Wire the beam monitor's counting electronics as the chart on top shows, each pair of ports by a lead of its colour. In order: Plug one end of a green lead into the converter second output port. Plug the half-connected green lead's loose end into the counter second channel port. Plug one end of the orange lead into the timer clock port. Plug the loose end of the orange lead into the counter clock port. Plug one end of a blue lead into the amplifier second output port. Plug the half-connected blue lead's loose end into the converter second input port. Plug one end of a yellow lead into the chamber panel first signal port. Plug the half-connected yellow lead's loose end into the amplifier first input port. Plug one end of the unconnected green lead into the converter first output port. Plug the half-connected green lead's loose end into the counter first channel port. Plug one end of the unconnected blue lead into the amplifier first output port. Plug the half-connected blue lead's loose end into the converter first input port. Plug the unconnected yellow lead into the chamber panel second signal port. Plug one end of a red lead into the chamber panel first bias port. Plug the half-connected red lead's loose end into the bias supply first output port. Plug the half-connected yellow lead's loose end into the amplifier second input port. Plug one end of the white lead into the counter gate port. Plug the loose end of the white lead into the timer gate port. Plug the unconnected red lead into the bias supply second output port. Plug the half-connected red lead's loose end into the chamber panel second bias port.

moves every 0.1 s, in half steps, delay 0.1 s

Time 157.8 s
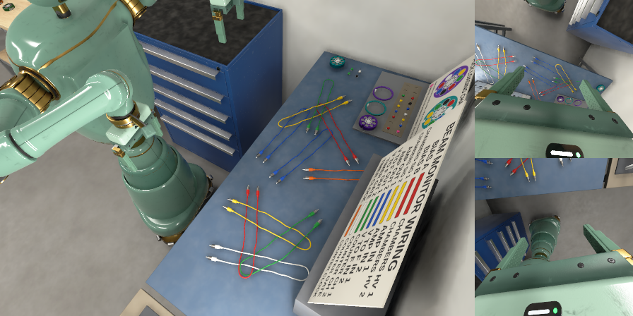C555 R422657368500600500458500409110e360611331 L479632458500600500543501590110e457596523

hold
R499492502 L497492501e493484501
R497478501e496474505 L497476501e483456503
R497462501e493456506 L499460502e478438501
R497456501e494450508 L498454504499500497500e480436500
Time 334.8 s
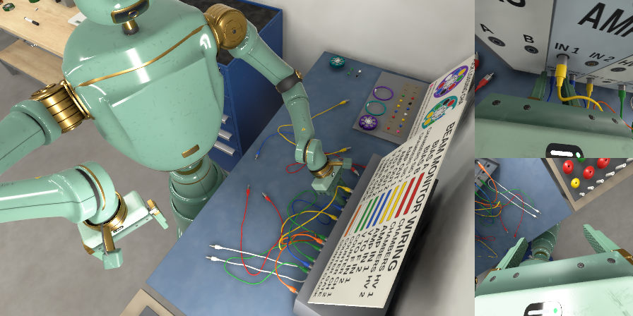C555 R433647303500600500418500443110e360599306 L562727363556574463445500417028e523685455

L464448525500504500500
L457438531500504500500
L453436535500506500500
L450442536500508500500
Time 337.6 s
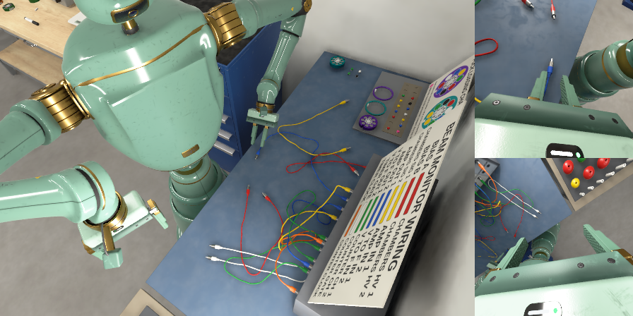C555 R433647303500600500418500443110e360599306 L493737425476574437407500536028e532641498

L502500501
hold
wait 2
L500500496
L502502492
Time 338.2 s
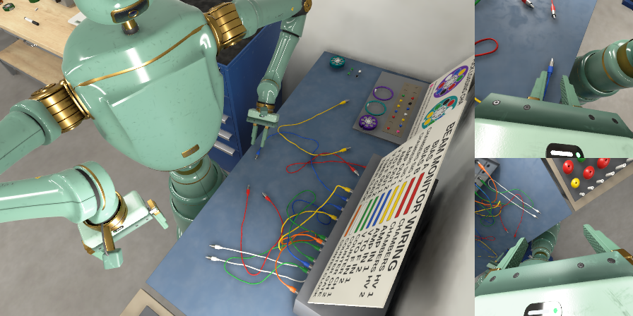C555 R433647303500600500418500443110e360599306 L493737425476574437407500536028e532641497

L502504490
L501506489
L501504489
L502504490502502501500
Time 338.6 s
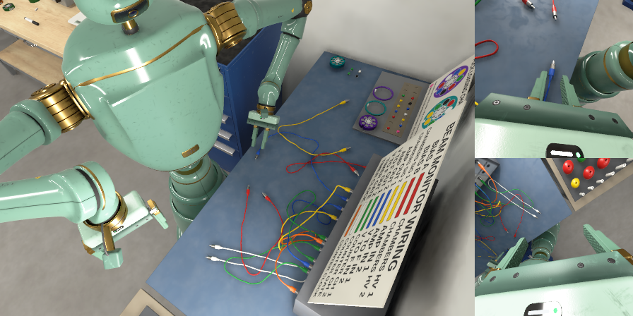C555 R433647303500600500418500443110e360599306 L493738422476574437407500535028e533643496

L502504492
L500504491
L498504490
L498504490
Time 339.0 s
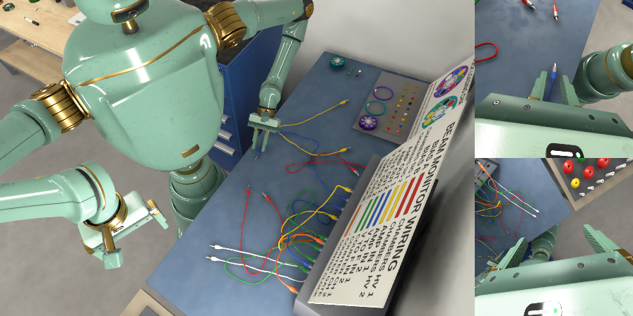C555 R433647303500600500418500443110e360599306 L494739420475574438407499536028e534645494

L497506492
L497506492
L497506492
L496506494
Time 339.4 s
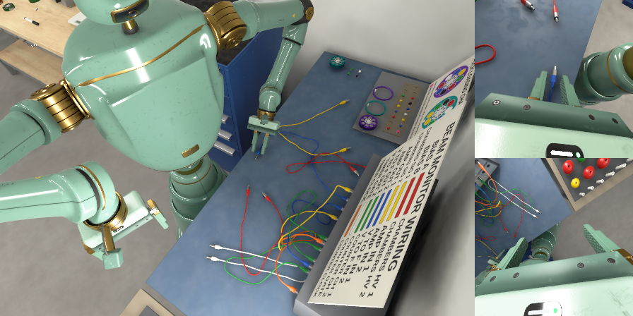C555 R433647303500600500418500443110e360599306 L493740419475574438407499536028e534647493

L498508495
L499508497
L498508499
L500508500
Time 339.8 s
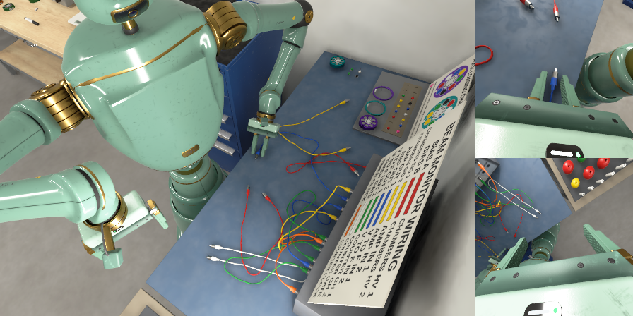C555 R433647303500600500418500443110e360599306 L493742418475574438407499536028e533649493

L500500500
hold
hold
hold
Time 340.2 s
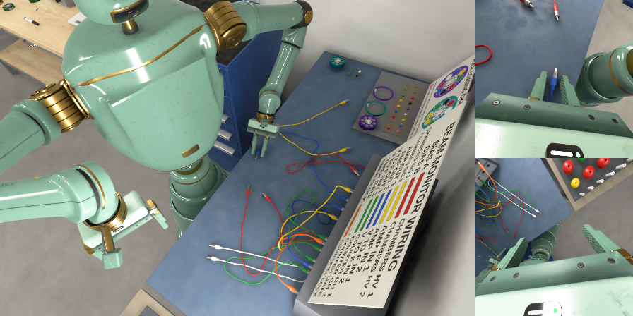C555 R433647303500600500418500443110e360599306 L493742418475574438407499536028e533649493

hold
hold
L500500500500500500472
hold
hold
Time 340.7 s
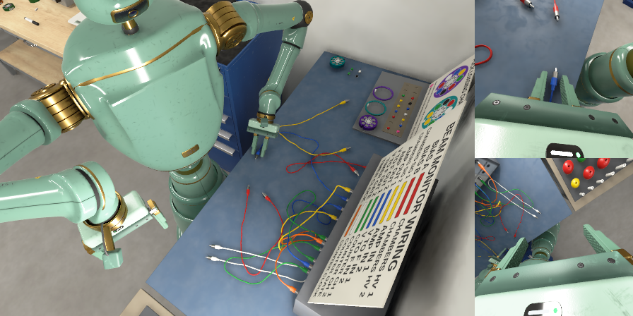C555 R433647303500600500418500443110e360599306 L493742418475574438407499536011e533649493

hold
hold
hold
hold
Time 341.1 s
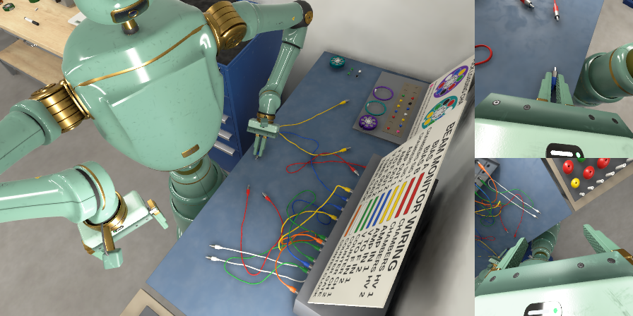C555 R433647303500600500418500443110e360599306 L493742418475574438407499536011e533649493

L500474500499496497500
L503448493499488497500
L512440466500478500500
L520446434500470500500
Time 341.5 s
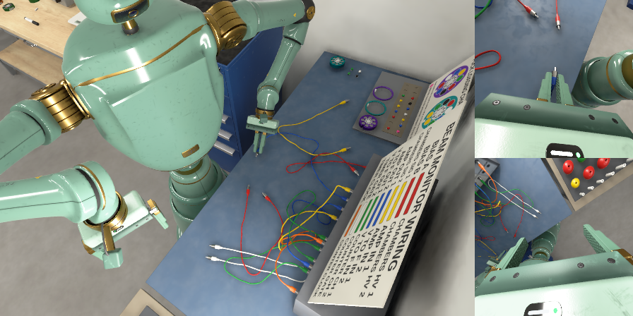C555 R433647304500600500418500443110e360599306 L494735416480575437405500530011e535645493

L524456412498466499500
L527466400498464499500
L530472395500462500500
L527472396500464500500
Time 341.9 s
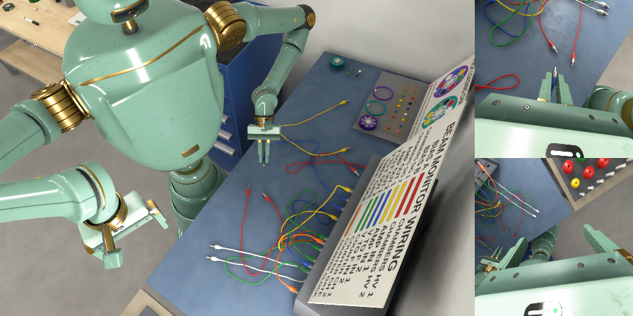C555 R433647303500600500418500443110e360599306 L499726397497574433400500505011e535651489

L526472397500464500500
L528472398501462498500e459600437
L528472398501462498500
L527472400499462497500
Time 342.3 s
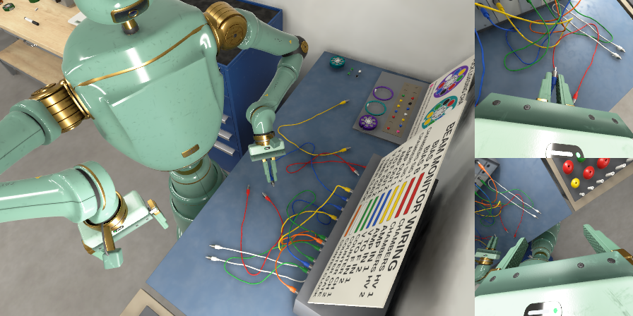C555 R433647303500600500418500443110e360598306 L506720372517575436403500474011e527676473

L527472400499462497500
L527472400500462500500
L527472400500462500500
L527472400501462498500
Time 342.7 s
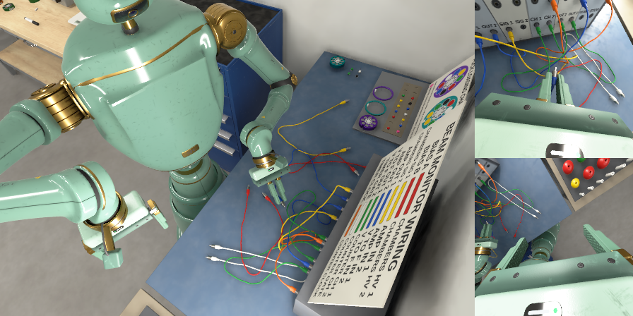C555 R433647303500600500418500443110e360598306 L513714350534575443415500448011e515690448

L527472400501462498500
L528472403499462497500
L528478407499464497500
L531488415499466497500
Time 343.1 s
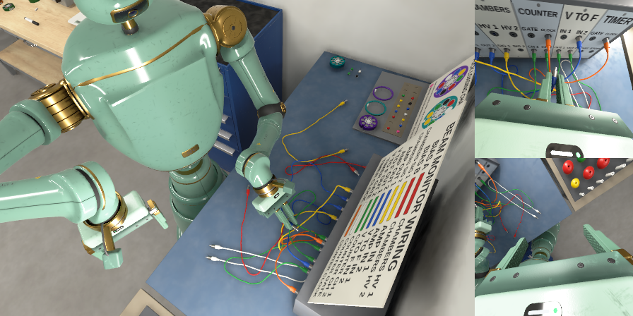C555 R433647303500600500418500443110e360598306 L519709329549575455432501427011e504691421

L535508435499474497500
L535526459498484499500
L525524479498490499500
L514514493
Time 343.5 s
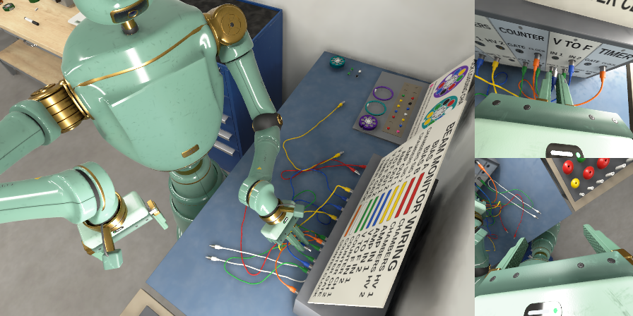C555 R433647303500600500418500443110e360598306 L525712319555575463443501418011e502687410

hold
hold
hold
hold
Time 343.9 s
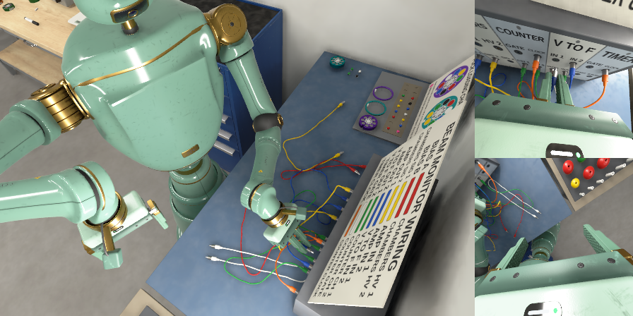C555 R433647303500600500418500443110e360598306 L526713318556574463444501417011e503686409

hold
hold
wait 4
L509502495500498500500
L518504491500496500500
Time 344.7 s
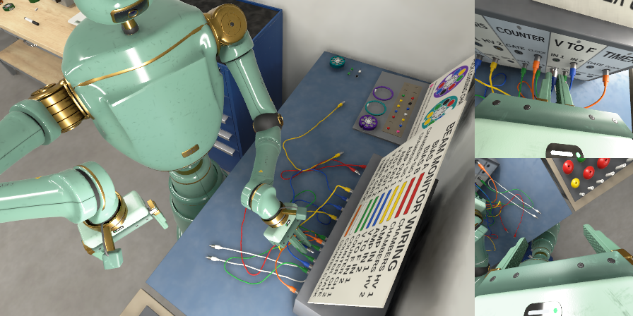C555 R433647303500600500418500443110e360598306 L526713318556574463444501417011e503686409

L518502491
L511500494
L509500495
L509498495
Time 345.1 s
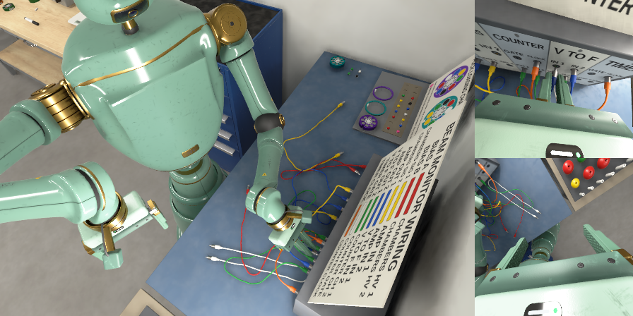C555 R433647303500600500418500443110e360598306 L530714317556574464446501416011e504684407

L511498494
L514498493
L515498492
L518498491
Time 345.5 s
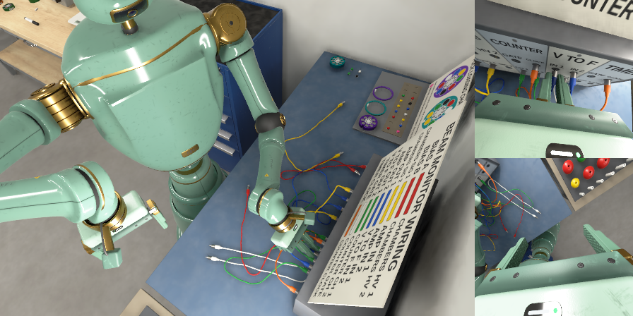C555 R432647304500600500418500443110e360598306 L531714316555575464445501416011e505683406

L518500491
hold
hold
hold
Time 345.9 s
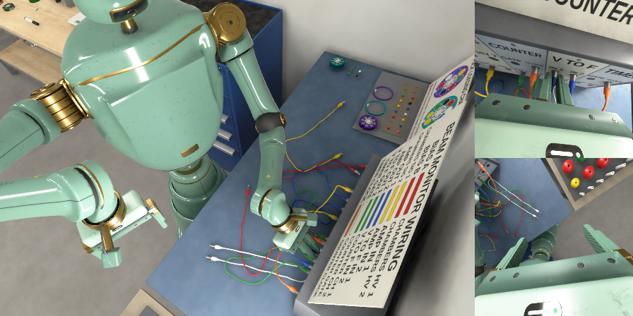C555 R432647304500600500418500443110e360598306 L531714315555575464445500416011e505683405

hold
hold
hold
hold
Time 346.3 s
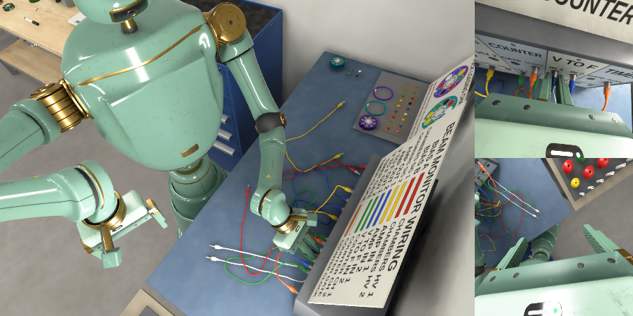C555 R432647304500600500418500443110e360598306 L531714315555575464445500416011e505683405

hold
hold
L508498497
L502498501497500496517
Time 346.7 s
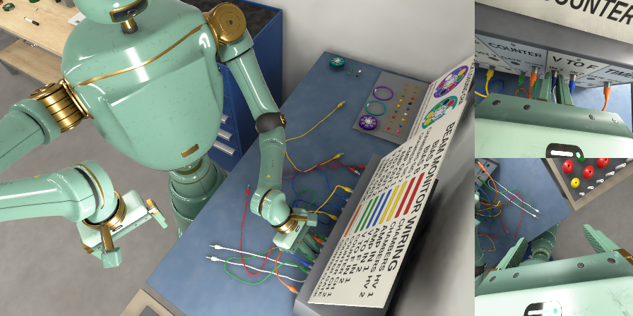C555 R432647304500600500418500443110e360598306 L531714315555575464445500416011e505683406

hold
hold
hold
L495496502
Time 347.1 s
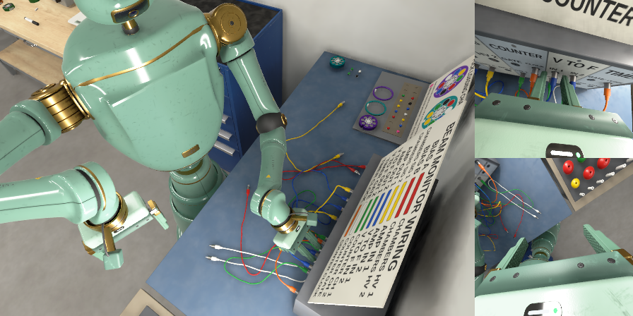C555 R433647303500600500418500443110e361598306 L532714315556574464445500416028e505683406

L484480510500496500500
L473462525499492502500
L472456551501486503500
L480460575501478503500
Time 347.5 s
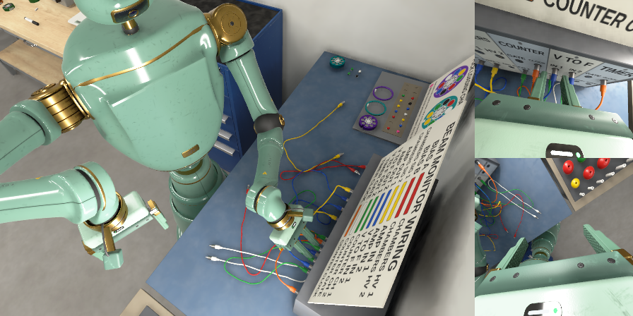C555 R433647303500600500418500443110e360598306 L528708319557575465449500414028e501686408

L497478596501472503500
L511492609503468504500
L520500613503468504500
L522504614503468504472
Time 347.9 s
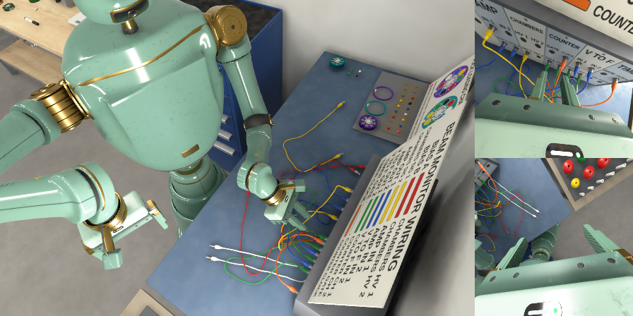C555 R433647303500600500418500443110e360599306 L528704340561576478466499406028e492694419

L525508616503466504500
L531512614503464504500
L536518612503464504500
L540524607503466504500
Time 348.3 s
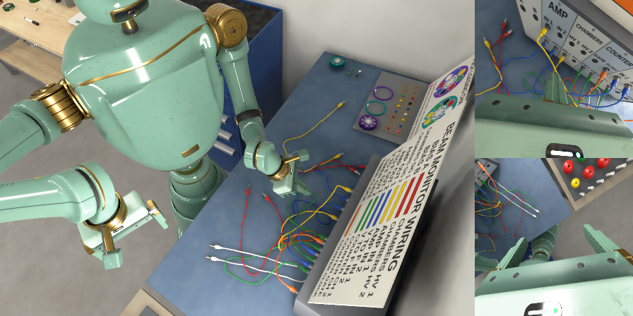C555 R433647303500600500418500443110e360599306 L533706364562578493490499400000e485699431

L548530604503466504500
L553534600503464504500
L558540593501466503500
L560544588500466504500
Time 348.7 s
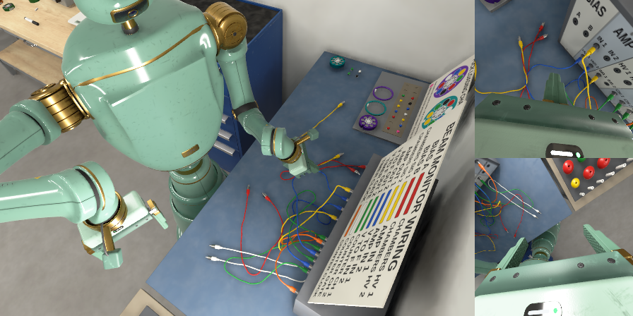C555 R433647303500600500418500443110e360599306 L543713386559580509515500401000e484700442

L561546586500468504500
L558546583500468504500
L553552571501472503500
L543556555499478502500
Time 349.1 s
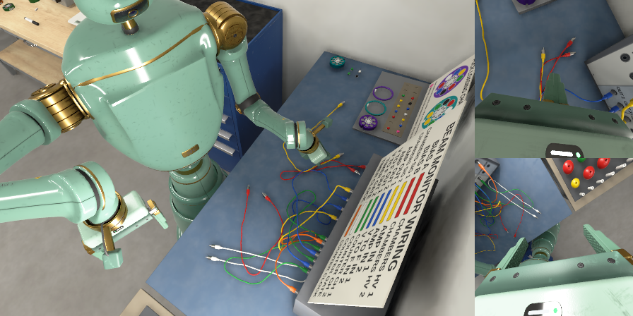C555 R433647303500600500418500443110e360598306 L556723404553582522538500408000e488700449

L530562536500486500500
L517560519500492500528
L507540508500496500500
L501518503
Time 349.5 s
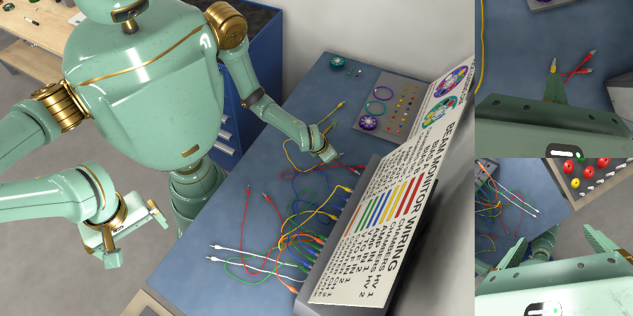C555 R433647303500600500418500443110e360599306 L562735411550582527547500412013e491699453

hold
hold
hold
L502500501
L505502504
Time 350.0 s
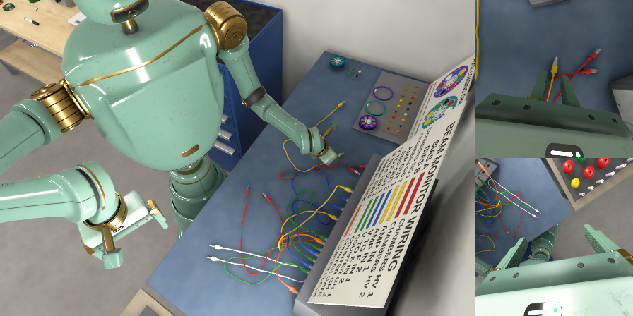C555 R433647303500600500418500443110e360598306 L562737411550582527548500412028e491699454

L506502505
L507502508
L507502508
L506504507
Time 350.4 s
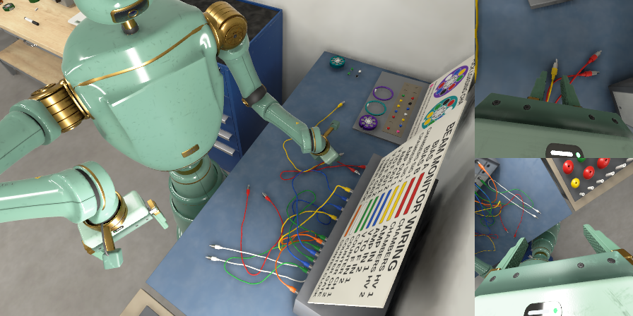C555 R433647303500600500418500443110e360598306 L564738412550582527547500412028e493699455

L506504507
L507502508499500502500
L507502508
L507502508
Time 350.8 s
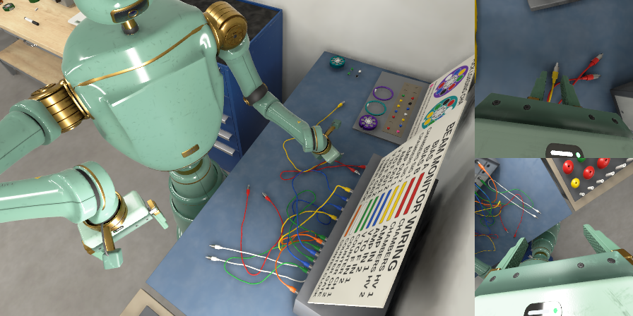C555 R433647303500600500418500443110e360598306 L565738414550583527547500412028e494698456

L506504507
L506504507
L506504505
L505506504
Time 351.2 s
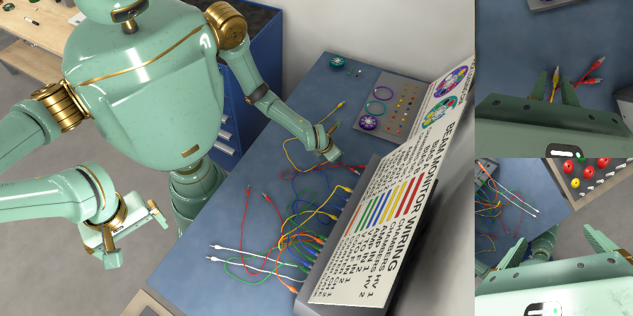C555 R433647303500600500418500443110e360598306 L567739415549583527548500412028e495698457

L503508504
L503510504
L501510503
L500508500
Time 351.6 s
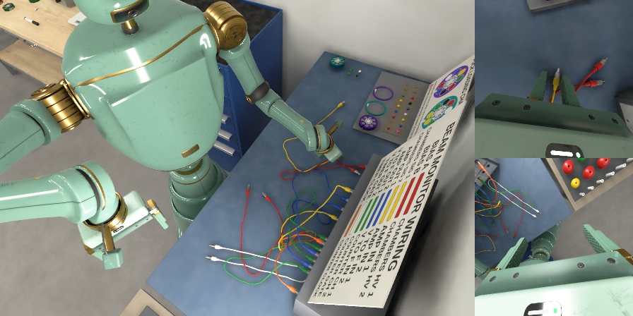C555 R433647303500600500418500443110e360598306 L568741416549583527548500412028e495698458

L500508500
L500508500
L500500500
hold
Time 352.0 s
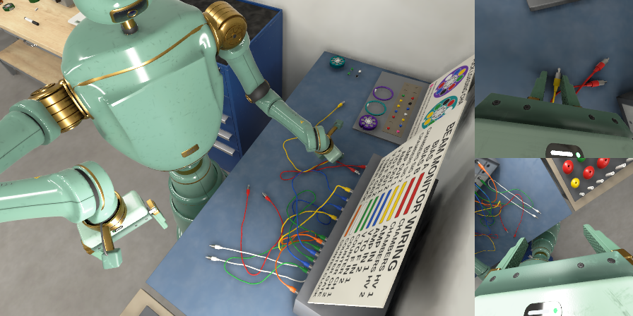C555 R433647304500600500418500443110e360598306 L567742416550582527548500412028e495697458

hold
hold
hold
hold
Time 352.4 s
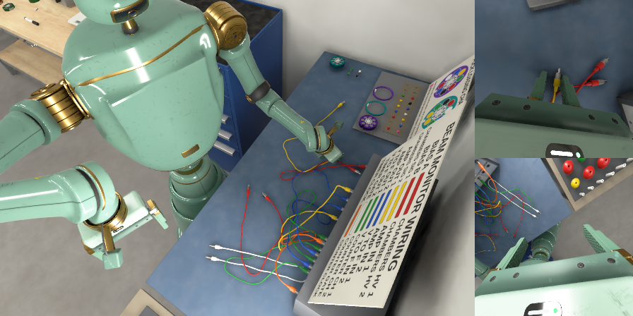C555 R433647303500600500418500443110e360598306 L568742415550583527547500412028e495698458

hold
L493490497
L486482493
L484478492500498500500
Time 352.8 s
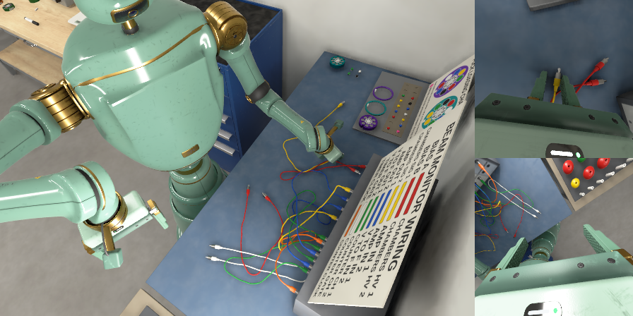C555 R433647303500600500418500443110e360598306 L566741415549583526547500412028e494698457

L484480492
L488486492
L491494496
L495498497
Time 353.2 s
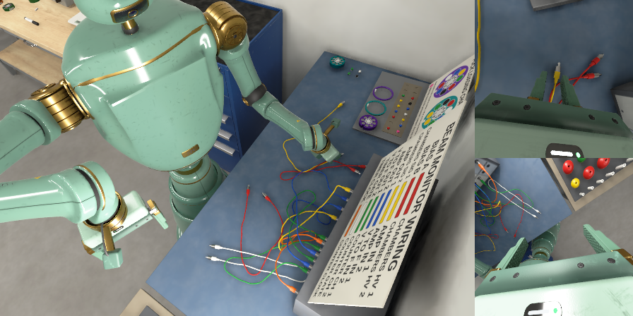C555 R433647303500600500418500443110e360598306 L564738413549583527548500412028e492699456

hold
hold
hold
L504500502
L506502505
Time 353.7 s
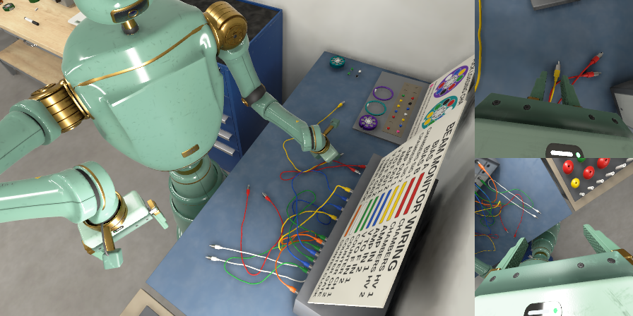C555 R433647303500600500418500443110e360598306 L563737413549583527548500412028e492699455

L508502506
L508504506
L509504504
L509502504
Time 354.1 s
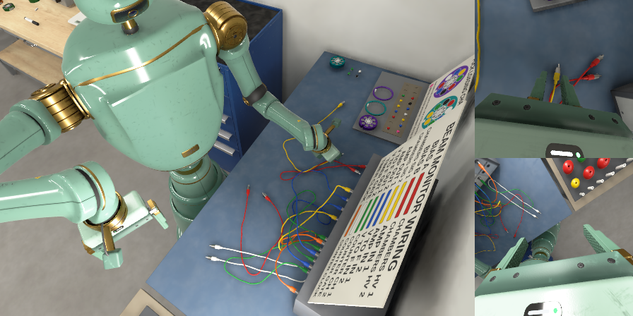C555 R433647303500600500418500443110e360598306 L565738414549583527548500412028e493698456

L509502504
L508504506
L508504506
L507504503
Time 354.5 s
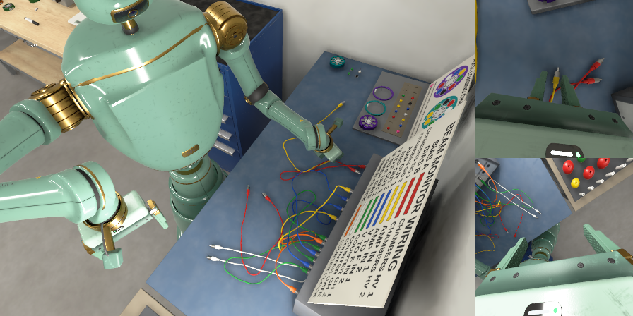C555 R433647303500600500418500443110e360598306 L567739415549583527548500412028e495698457

L507504503
L507506503
L505508504
L501508503
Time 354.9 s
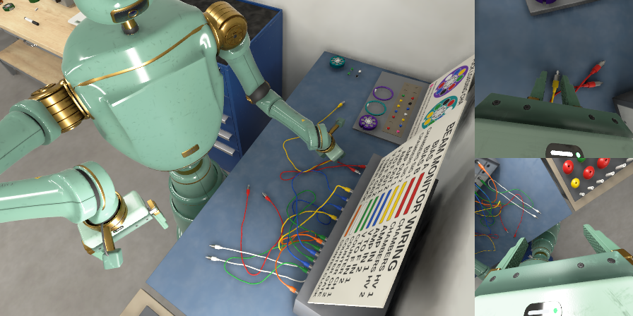C555 R433647303500600500418500443110e360598306 L569740416549583527548500412028e496697457

L502508501
L502508501
L500508500
L499510502
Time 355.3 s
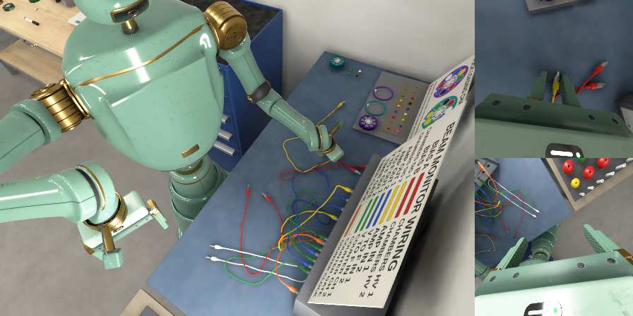C555 R433647303500600500418500443110e360598306 L569742416549583527548500412028e496697458

L500500500
hold
hold
L499500502
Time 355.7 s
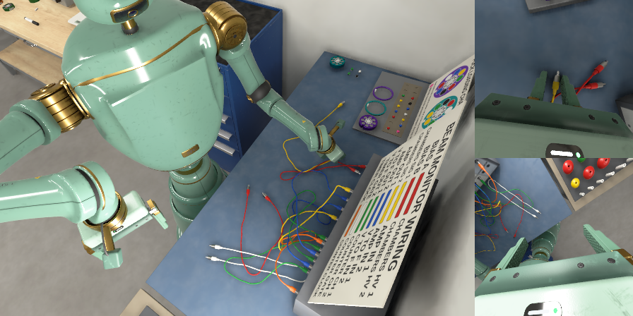C555 R433647303500600500418500443110e360599306 L569742416549583527548500412028e496697458

hold
hold
L492490498
L487482494
L484478492
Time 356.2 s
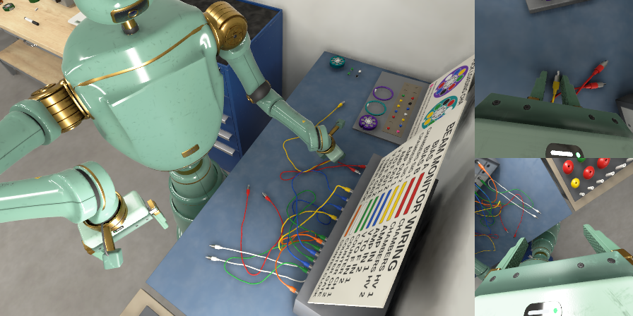C555 R433647303500600500418500443110e360598306 L568741416549583527548500412028e495698457

L483480490
L486486491
L491494496
L496496498
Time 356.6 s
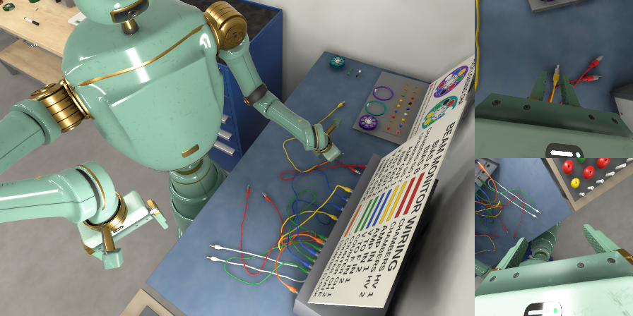C555 R433647303500600500418500443110e360598306 L565737414549583527548500412028e493698456

hold
hold
hold
L502502501501500503503
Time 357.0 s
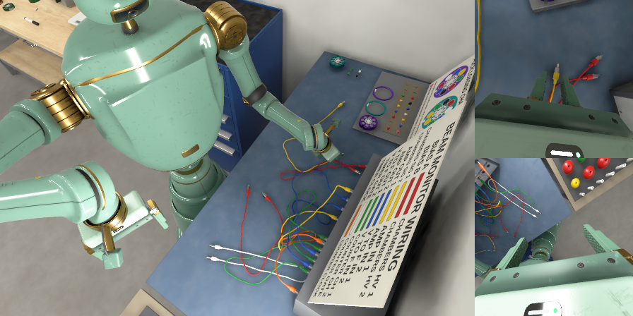C555 R433647303500600500418500443110e360598306 L564737414549583527548500412028e493699455

L504504500
L507506499500500500493
L509506500
L508506502500498500500
